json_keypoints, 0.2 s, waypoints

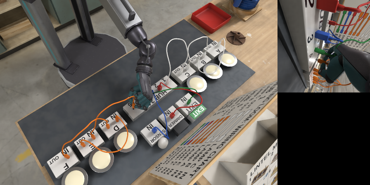R 674 -488 73, -33 -83 -45, 93 -37 1, 0, tips 18 36 104, 20 58 103, 7 32 70, -7 29 64, -17 29 62. Base. Camera 847 -764 769, -22 43 -87, 88 48 1
{"arm": {"points": [713.1, -388.6, 127.3, 664.5, -484.3, 72.8, 683.0, -491.8, 73.0], "thumb": [18.0, 36.3, 104.2], "index": [19.9, 57.9, 103.2], "middle": [6.8, 32.3, 69.9], "ring": [-7.3, 29.3, 64.2], "little": [-17.0, 29.1, 62.4]}, "base": [0.0, 0.0, 0.000]}

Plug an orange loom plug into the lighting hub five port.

{"arm": {"points": [712.5, -389.6, 121.4, 663.8, -485.4, 67.3, 682.6, -493.0, 67.5], "thumb": [18.7, 43.5, 99.7], "index": [21.2, 49.9, 98.7], "middle": [6.7, 32.5, 70.4], "ring": [-8.0, 29.2, 62.5], "little": [-14.9, 29.8, 63.5]}, "base": [0.1, 0.4, 0.000]}
